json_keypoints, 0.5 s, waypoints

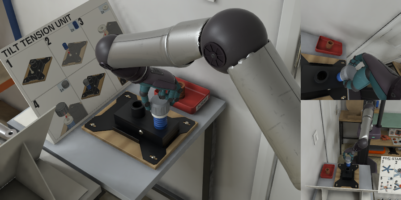R 604 -146 133, 0 -1 -100, -40 -92 1, 46, tips 16 15 124, 24 75 126, 6 76 125, -10 43 56, -22 42 51. Camera 52 450 819, 54 -55 -64, -74 -67 -6
{"arm": {"points": [603.5, -144.5, 253.2, 616.9, -115.4, 133.0, 590.8, -175.6, 133.4], "thumb": [16.5, 14.5, 124.2], "index": [23.9, 74.9, 125.5], "middle": [5.9, 75.5, 125.2], "ring": [-9.9, 43.0, 55.8], "little": [-21.9, 41.9, 50.8]}}

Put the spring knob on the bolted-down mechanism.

{"arm": {"points": [603.4, -143.6, 252.8, 599.0, -104.6, 132.7, 608.2, -183.2, 132.9], "thumb": [15.7, 7.0, 124.4], "index": [23.8, 84.0, 125.9], "middle": [5.9, 83.9, 125.5], "ring": [-10.0, 42.6, 56.7], "little": [-21.5, 41.9, 50.8]}}
